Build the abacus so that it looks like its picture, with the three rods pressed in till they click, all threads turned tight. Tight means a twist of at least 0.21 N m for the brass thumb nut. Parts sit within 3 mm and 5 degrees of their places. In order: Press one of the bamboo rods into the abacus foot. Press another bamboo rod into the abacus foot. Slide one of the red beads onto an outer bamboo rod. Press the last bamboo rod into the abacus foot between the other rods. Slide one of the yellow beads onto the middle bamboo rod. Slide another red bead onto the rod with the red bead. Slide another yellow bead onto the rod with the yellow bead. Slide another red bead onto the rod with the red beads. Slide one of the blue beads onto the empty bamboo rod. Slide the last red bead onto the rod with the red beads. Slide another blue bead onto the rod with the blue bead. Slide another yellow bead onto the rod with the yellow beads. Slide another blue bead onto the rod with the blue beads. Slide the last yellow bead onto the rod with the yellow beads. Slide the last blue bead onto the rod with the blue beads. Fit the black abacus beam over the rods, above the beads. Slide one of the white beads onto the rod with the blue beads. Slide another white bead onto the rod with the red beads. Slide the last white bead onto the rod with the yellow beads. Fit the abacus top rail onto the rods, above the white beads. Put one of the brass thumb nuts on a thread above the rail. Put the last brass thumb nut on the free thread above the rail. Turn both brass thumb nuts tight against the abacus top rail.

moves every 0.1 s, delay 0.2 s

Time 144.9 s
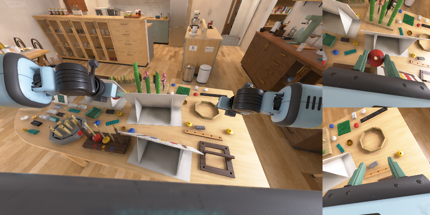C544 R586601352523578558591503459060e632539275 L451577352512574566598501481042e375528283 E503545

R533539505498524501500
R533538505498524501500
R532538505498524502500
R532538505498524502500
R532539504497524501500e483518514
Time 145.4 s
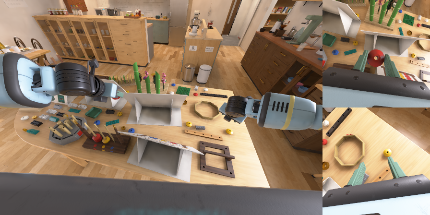C544 R604622355543581539564503423060e628547281 L451577352512574566598501481042e375528283 E503545

R532539504497524501500e481520515
R529536504498522501500e480522514
R518523502499514501500
R506506501
hold
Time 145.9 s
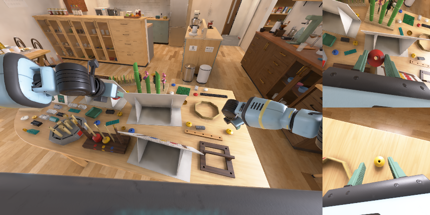C544 R620640357553583516528500404060e619559289 L451577352512574566598501481042e375528283 E503545

hold
R501521500
R502541500
R502547498
R503537500
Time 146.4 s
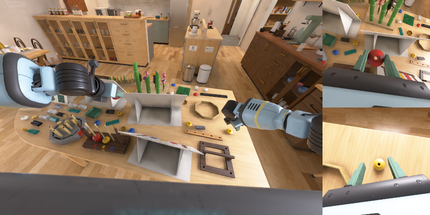C544 R623647357553584511520500402060e617562290 L451577352512574566598501481042e375528283 E503545

R502521500
R500507500
hold
R500500500500500501460
R500500500500500500460
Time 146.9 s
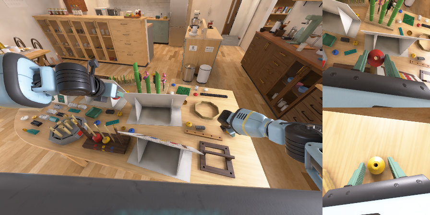C544 R624663357554584511521500402060e610572291 L451577352512574566598501481042e375528283 E503545

R500500500500500500460
R500500500500500500490
R500500500500500500490
R500500500500500500490
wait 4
R500478499
R498456499500498500500e522469495
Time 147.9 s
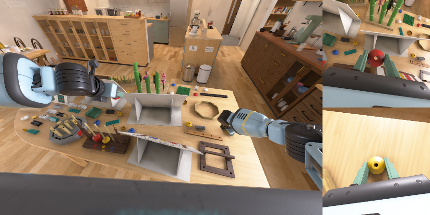C544 R624663357553584511521500402041e610572291 L451577352512574566598501481042e375528283 E503545

R488447498501490499500e526463491
R477453496501482499500e525467488
R471456495502478498500
R468456495502476498500
R467456496502476498500
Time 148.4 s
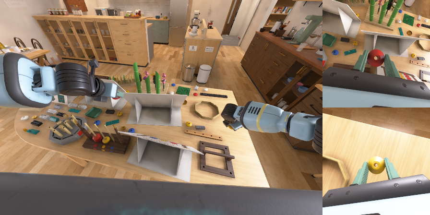C544 R619644356552583520534501406041e621558287 L451577352512574566598501481042e375528283 E503545

R466456496502475498500
R466457495502475498500
R466457494502476498500
R465457494502476499500e508479489
R465457495502476499500e507478490
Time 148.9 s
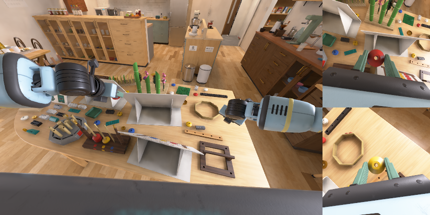C544 R601620353540580545572503431041e629546279 L451577352512574566598501481042e375528283 E503545

R465457494502476498500
R464458493502475498500
R464456494503475499500
R465456493503476499500
R465457493502476498500
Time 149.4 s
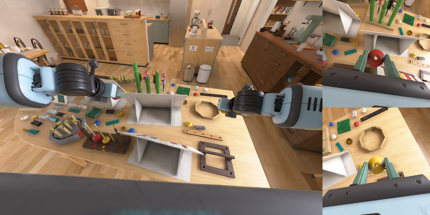C544 R582597350518577561595502470041e633536274 L451577352512574566598501481042e375528283 E503545

R467460493502477498500
R478475496501485499500e499487497
hold
hold
R501501500
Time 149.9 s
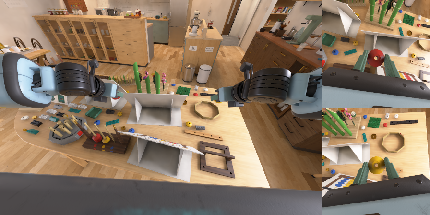C544 R565577347494574567600500509041e634528271 L451577352512574566598501481042e375528283 E503545

hold
B499502500
B498504500
B497508500
B496511500
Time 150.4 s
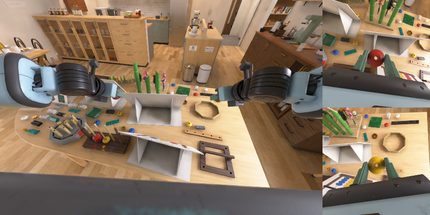C544 R565577347494574566600500510041e634528271 L451577352512574566598501481042e375528283 E503545

B495514499
B494517499
B493520500
B492523500
B491526500
